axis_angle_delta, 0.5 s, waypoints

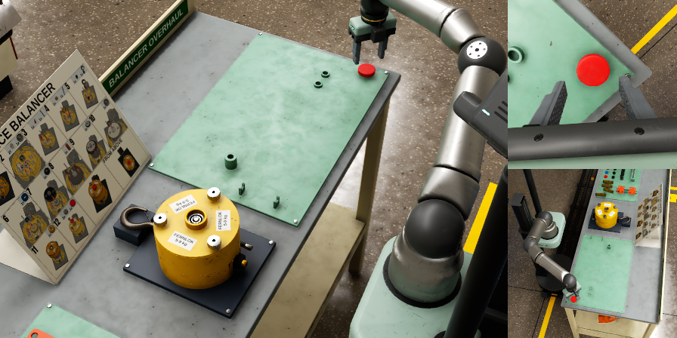R 360 -552 996, 0 1 -100, -72 -69 0, 61. Camera -28 951 2236, 29 -60 -74, -91 -42 -1

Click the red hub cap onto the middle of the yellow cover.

position: 0.1 -0.3 -4.4; rotation: -0.95 -0.33 0.00 0.4
